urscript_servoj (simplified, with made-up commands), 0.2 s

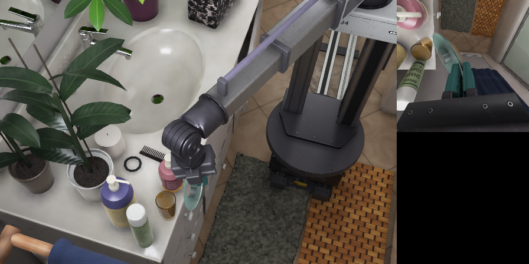R joints 24 190 190 8 -99 136, 747 -283 232, -8 19 -98, -34 92 21, 6. Torso joints 721. Base. Camera 1242 -103 1257, -51 -19 -84, -31 95 -2
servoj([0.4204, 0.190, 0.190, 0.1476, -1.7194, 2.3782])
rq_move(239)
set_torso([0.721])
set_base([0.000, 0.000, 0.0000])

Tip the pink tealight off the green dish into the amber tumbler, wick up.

servoj([0.4390, 0.192, 0.192, 0.1711, -1.7133, 2.3671])
rq_move(255)
